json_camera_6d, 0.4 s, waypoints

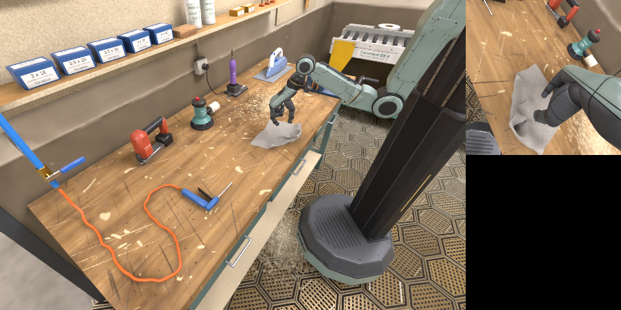R 234 -157 1064, 28 74 61, -95 15 26, 22, tips 19 28 149, 20 85 150, 8 52 90, -13 48 80. Camera 1593, -3 -74 -67
{"arm": {"position": [0.234, -0.157, 1.064], "rotation": [-0.099, 0.652, -0.752, -0.954, 0.152, 0.257], "gripper": 0.022, "thumb": [0.019, 0.028, 0.149], "index": [0.020, 0.085, 0.150], "middle": [0.008, 0.052, 0.090], "ring": [-0.013, 0.048, 0.080]}}

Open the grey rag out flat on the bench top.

{"arm": {"position": [0.212, -0.159, 1.075], "rotation": [0.132, 0.645, -0.753, -0.957, 0.280, 0.072], "gripper": 0.027, "thumb": [0.020, 0.025, 0.149], "index": [0.020, 0.087, 0.150], "middle": [0.008, 0.053, 0.089], "ring": [-0.013, 0.048, 0.080]}}
